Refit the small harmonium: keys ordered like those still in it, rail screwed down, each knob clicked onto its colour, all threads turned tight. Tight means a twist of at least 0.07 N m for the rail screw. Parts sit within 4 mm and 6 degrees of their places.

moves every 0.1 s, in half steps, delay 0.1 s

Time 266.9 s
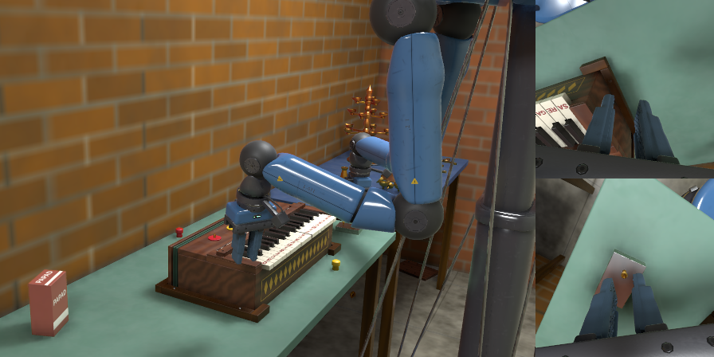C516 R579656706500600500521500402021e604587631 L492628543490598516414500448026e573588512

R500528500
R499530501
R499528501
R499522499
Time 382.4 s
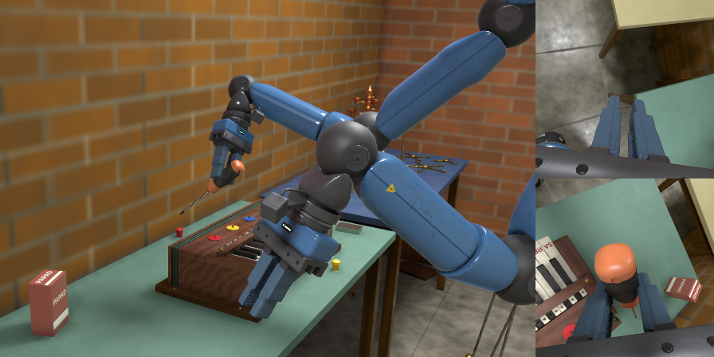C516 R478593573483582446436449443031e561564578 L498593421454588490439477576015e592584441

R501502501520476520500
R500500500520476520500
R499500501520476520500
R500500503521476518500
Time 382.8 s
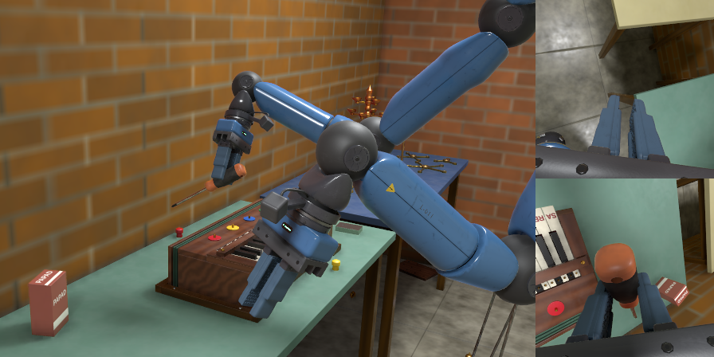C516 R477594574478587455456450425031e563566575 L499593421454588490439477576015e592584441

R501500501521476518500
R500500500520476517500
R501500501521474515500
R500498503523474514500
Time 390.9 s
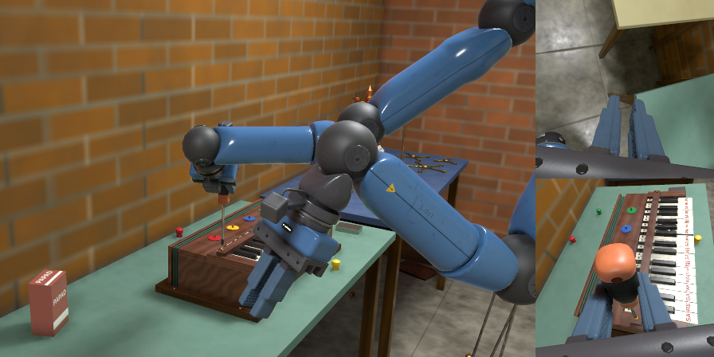C516 R479598576512559580599500486031e550556543 L498593421454588490439477576015e592584441

R501480501
R503478506
R504476510
R504484507
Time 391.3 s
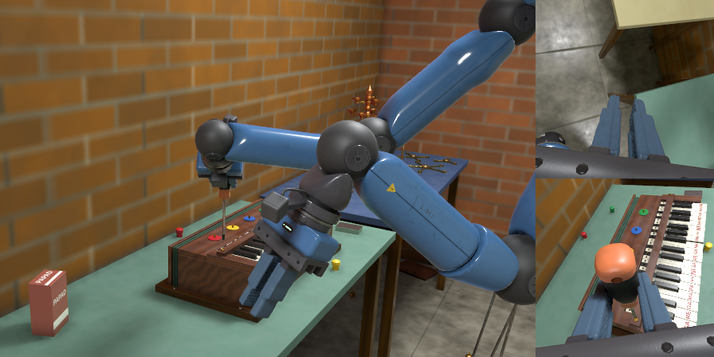C516 R479594576504559580600500494031e555561544 L499592421454588490439477576015e592584441

hold
hold
hold
R500494500
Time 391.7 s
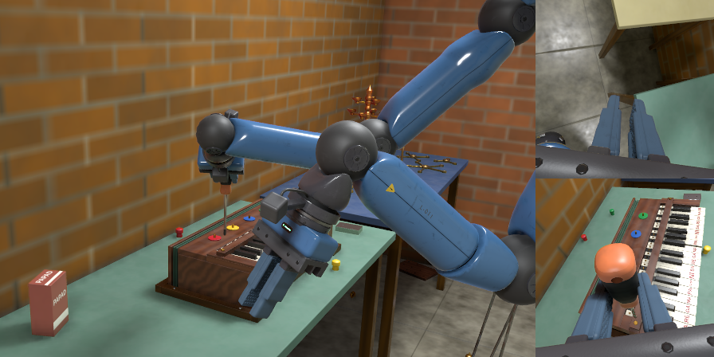C516 R480592577505559580600500494031e556562544 L498593421454588490439477576015e592584441

R500488500500502503500
R500488500494506509500
R500492500490512516500
R501498499485516521500
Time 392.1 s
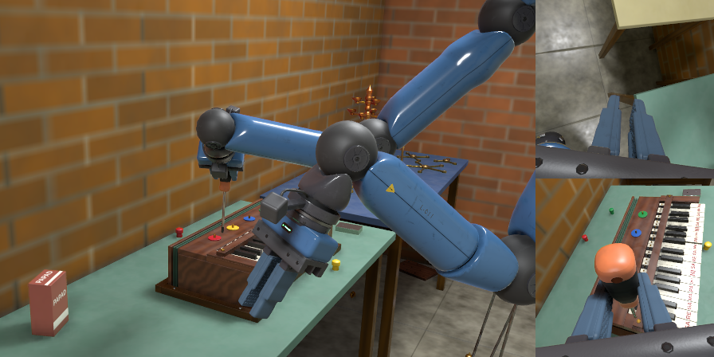C516 R480591577504562579599504491031e556562544 L498593421454588490439477576015e592584441

R501502499483518523500
R500502500490512513500
hold
R500498500
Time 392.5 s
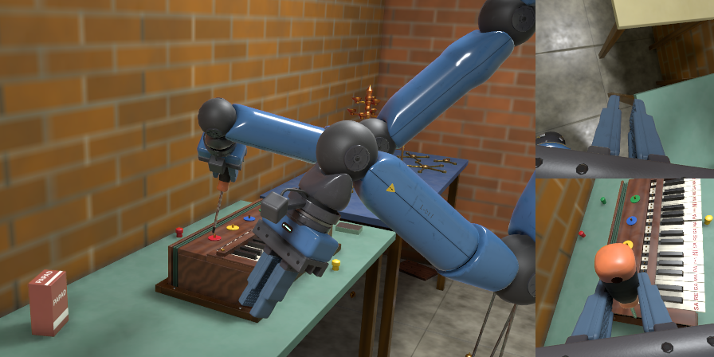C516 R480591577504569573597515480031e556562546 L499593422454588490439477576015e592584441

R500498500500500503500
hold
R503500500500500500500
R501500499499502501500
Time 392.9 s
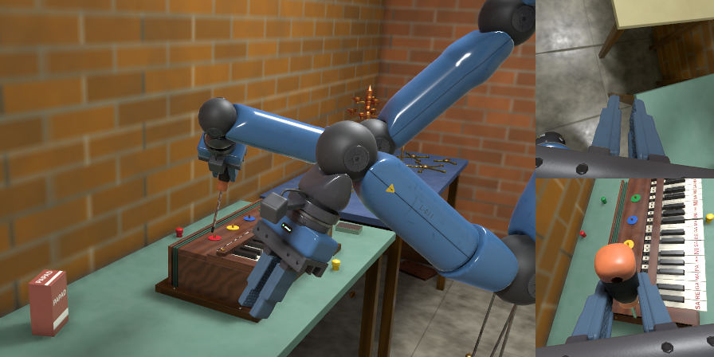C516 R479591577503569573597517480031e556562546 L498593421454588490439477576015e592584441

R500500500493510510500
R500502500485518519500
R500502500482522521500
R500502500482524521500
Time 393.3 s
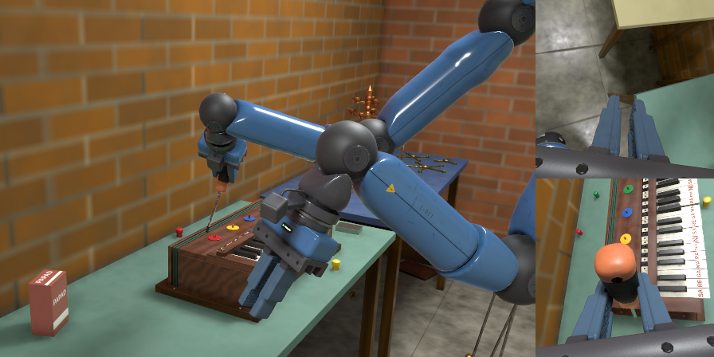C516 R479591577503574567592524469031e556562547 L498593421454588490439477576015e592584441

R501502499482526521500
R501502499482526521500
R499504499482526521500
R499502499480526520500
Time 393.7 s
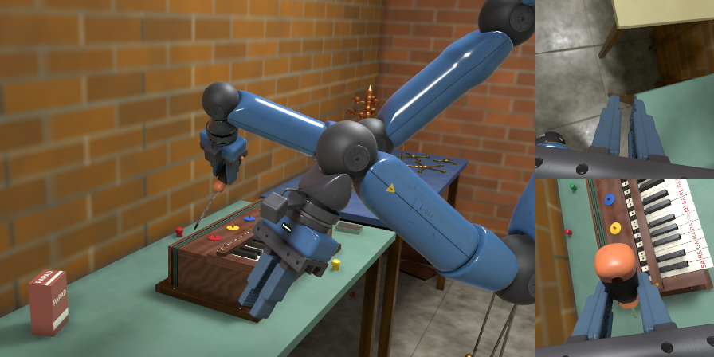C516 R479592577502583555579533448031e556563550 L498593421454588490439477576015e592584441

R501502499480526517500
R501502499482528516500
R500502497482528516500
R499500499480528514500
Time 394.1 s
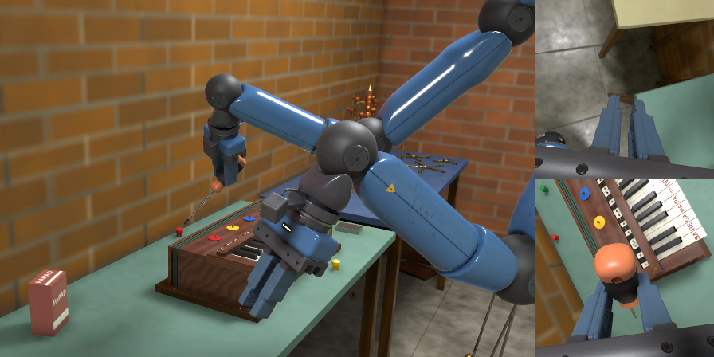C516 R479593576500591542561533428031e556563553 L498593421454588490439477576015e592584441

R499502499480530514500
R499500499480530514500
R500500497480530512500
R500500497479530510500
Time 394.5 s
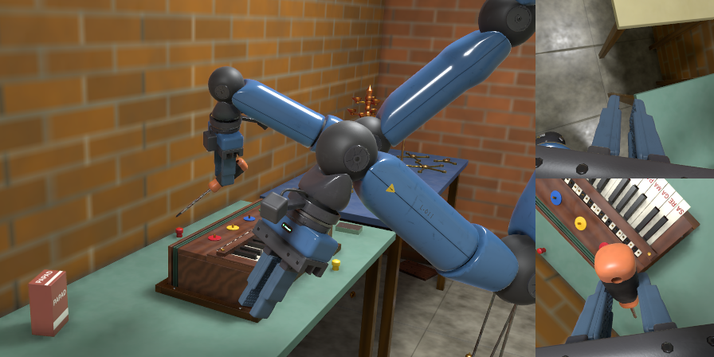C516 R479593576498596528539527412031e556563557 L498593421454588490439477576015e592584441

R501500499480530509500
R501502499479530507500
R500502497479532507500
R500500497480532506500
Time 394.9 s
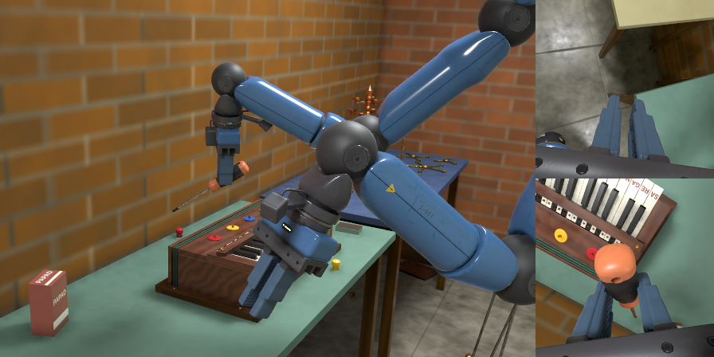C516 R479594575497599513515514402031e556563561 L498593421454588490439477576015e592584441

R499498499480530503500
R499498499480530503500
R500500497479532502500
R500500497477532500500
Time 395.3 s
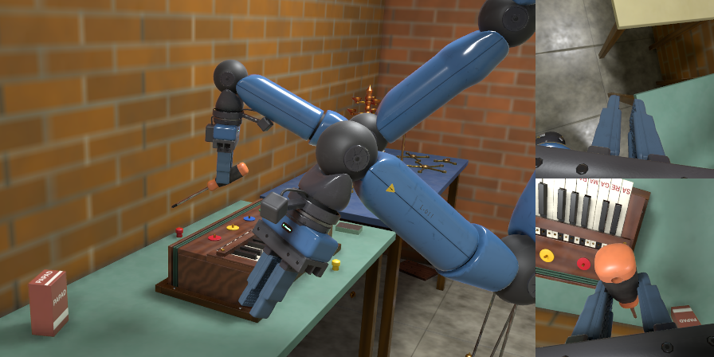C516 R479594575495600499491499400031e556562564 L498593421454588490439477576015e592584441

R501500499479530499500
R500500497480530497500
R500498497479532496500
R500496497479530496500
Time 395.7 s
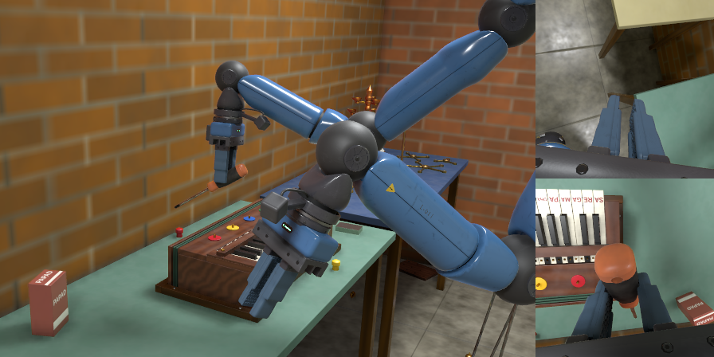C516 R478594574495599484467483407031e556562568 L499593421454588490439477576015e592584441

R501498499479530493500
R501498499480530492500
R499498499480530492500
R500498497479530490500
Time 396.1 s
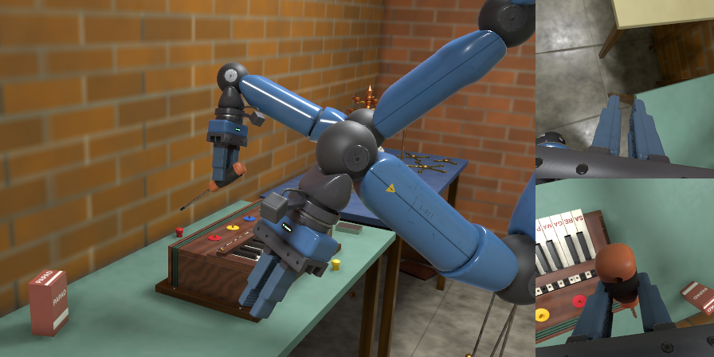C516 R478594574494595469445472422031e556561572 L498593421454588490439477576015e592584441

R500498497479528488500
R501498499479528488500
R501496499479528488500
R501496499480528486500
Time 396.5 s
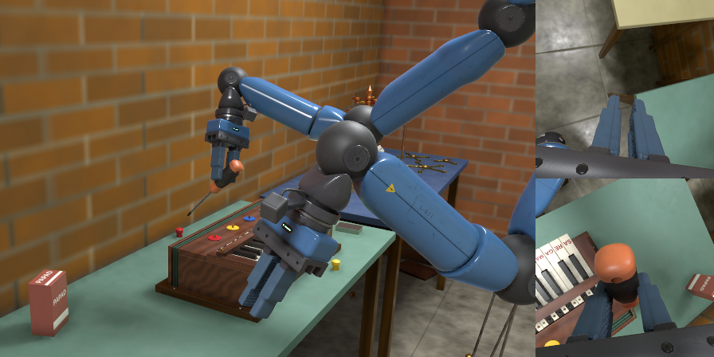C516 R478594573495590457428466439031e556560575 L498593421454588490439477576015e592584441

R500496500481528485500
R499498499480526483500
R500498497479526482500
R501496499479526482500
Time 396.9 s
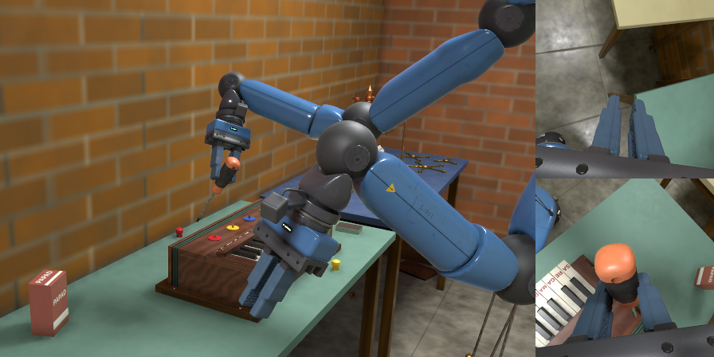C516 R478593573495582443412469464031e556558579 L499593421454588490439477576015e592584441

R501496499479524482500
R500496500480524480500
R500496500480522480500
R500496500478522479500
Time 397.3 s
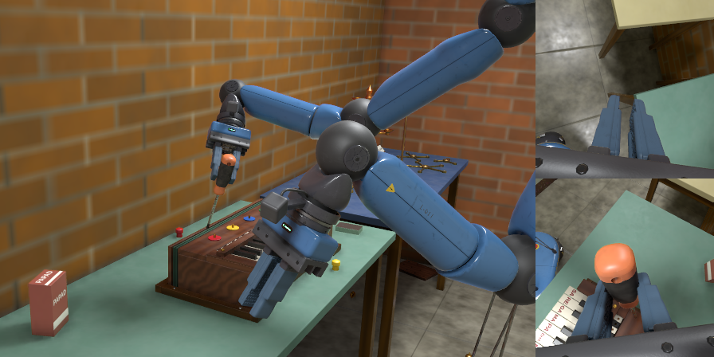C516 R478593573494572431403479486031e555557582 L499593422454588490439477576015e592584441

R501498499480522478500
R501498499481520479500
R500498500484514482500
R500500500488510486500
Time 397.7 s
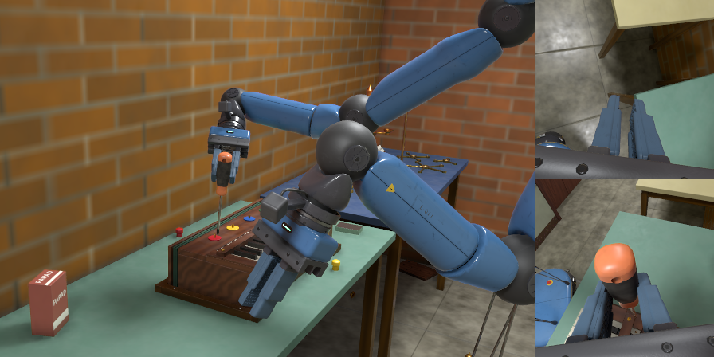C516 R478592573494562422400494504031e555555585 L498593421454588490439477576015e592584441

hold
R501500499499502499500
hold
hold
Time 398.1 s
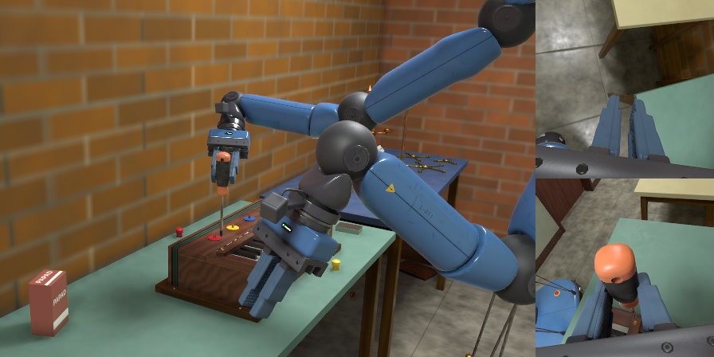C516 R478592573494559420400499507031e554554586 L498593421454588490439477576015e592584441

R500500500504496507500
R500500500507492515500
R500502500510488521500
R500502500513486527500
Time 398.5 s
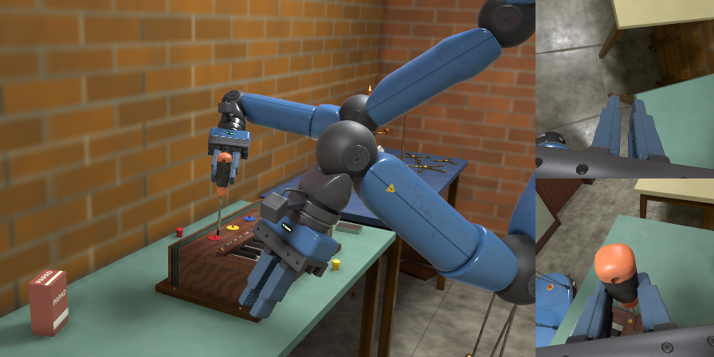C516 R478593573492562422400491503031e555555585 L498593422454588490439477576015e592584441

R500502500516484529500
R500500500516482529500
R500500500517482528500
R500502500517482528500
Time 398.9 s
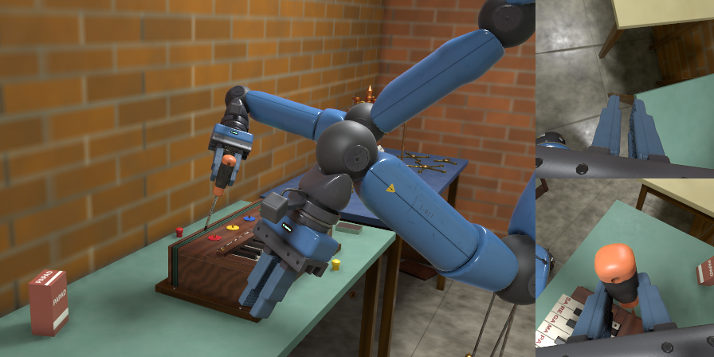C516 R478593573487569429405470488031e558559583 L499593421454588490439477576015e592584441

R501502501517482525500
R501502501517482525500
R500502500517480525500
R500502500519480524500
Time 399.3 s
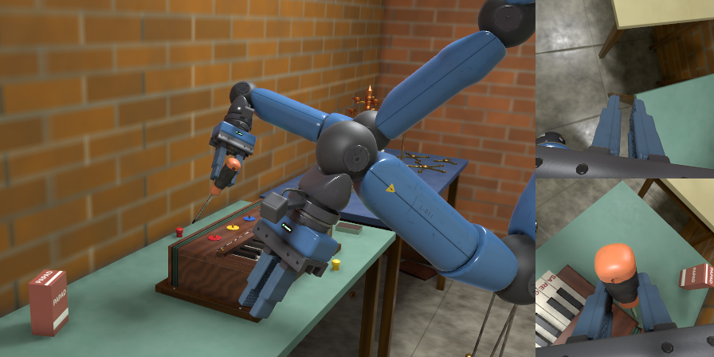C516 R478594573482575437416455470031e561563580 L498593421454588490439477576015e592584441

R499500501520478525500
R500500500520478525500
R500500500520478522500
R500502503522478521500
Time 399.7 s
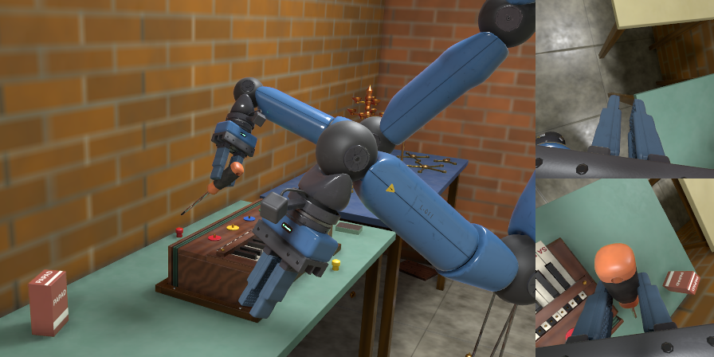C516 R478594573477581446432447449031e563566577 L498593421454588490439477576015e592584441

R500502503522478521500
R500500500520478520500
R500500500521478518500
R501502501521476518500
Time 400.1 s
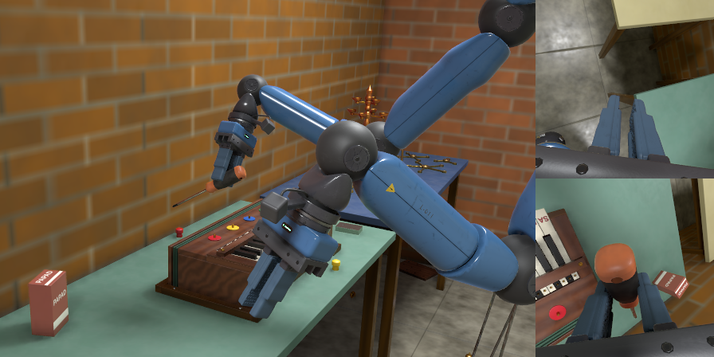C516 R477595573473585455451448430031e565568575 L498593421454588490439477576015e592584441

R500500503521476518500
R499500501523476517500
R500500500524476515500
R501500501524476515500
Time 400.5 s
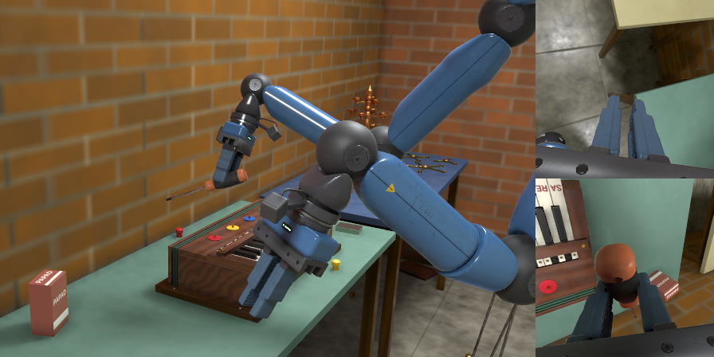C516 R477595574470588464470455416031e567571572 L499593421454588490439477576015e592584441

R501500501524476515500
R500500500524474512500
R501500501524474512500
R500500503524476512500
